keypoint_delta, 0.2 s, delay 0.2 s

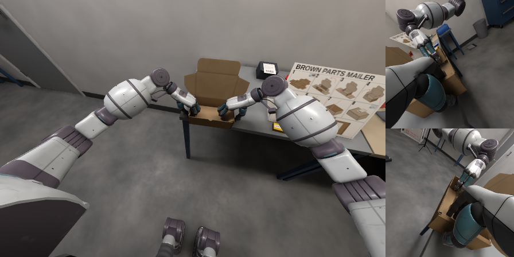R 198 557 427, -7 100 2, -98 -7 18, 44, tips 21 25 153, 30 86 154, 6 91 155. L -14 575 463, 16 99 -4, -96 16 24, 3, tips 23 -48 152, 29 -72 154, 7 -71 152. Base. Camera 1380, 0 84 54, 100 0 0

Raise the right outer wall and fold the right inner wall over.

R516513498476502505497497501t500506499i500498499m500495499 L500506501504500499496501501t499483494i500515494m500507497 B500500500
